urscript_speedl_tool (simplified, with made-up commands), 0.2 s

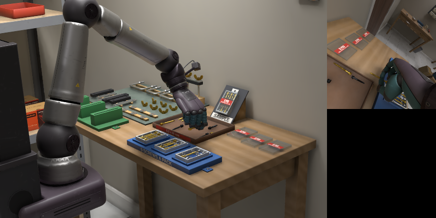R 76 599 1548, -1 99 11, 63 9 -77, 0, tips 18 38 106, 19 53 108, 7 45 64, -10 42 57, -22 41 52. Base. Camera 653, -1 32 95, 100 4 0

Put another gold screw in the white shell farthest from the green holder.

speedl(in_tool([-0.185, 0.154, -0.026, -0.05, 0.04, 0.04]), a=5)
rq_move(255)
set_thumb([0.000, 0.000, 0.000])
set_index([0.000, 0.000, 0.000])
set_middle([0.000, 0.000, 0.000])
set_ring([0.000, 0.000, 0.000])
set_little([0.000, 0.000, 0.000])
set_base([0.000, 0.000, 0.00])
